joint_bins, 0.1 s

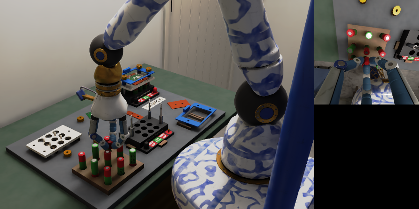R joints -36 14 -10 127 4 39 136, 368 161 115, 0 1 -100, -39 -92 -1, 10, tips 0 -15 146, 12 8 147, -9 5 145. Torso joints 516. Base. Camera -161 666 630, 53 -70 -48, -79 -61 2

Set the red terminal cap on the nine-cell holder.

136 122 123 135 127 126 119 0 128 128 128 128 128 128 128 128 128 128 128 128 128
